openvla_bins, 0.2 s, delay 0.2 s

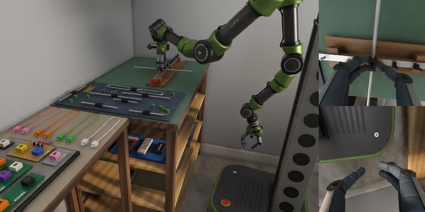R 548 242 1481, -11 88 47, -89 -29 34, 30, tips 0 -24 146, 12 23 147, -12 23 147. L 15 -222 1397, 0 91 41, 30 -39 87, 13, tips 0 16 145, 12 -14 147, -12 -14 147. Base. Camera 1260, 0 -91 -42

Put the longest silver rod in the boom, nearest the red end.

128 128 128 128 128 128 61 128 128 128 128 128 128 128 128 128 128 128 128 128 128 128 0 128 128 128 128 128 128 128 128 128 128 128 128
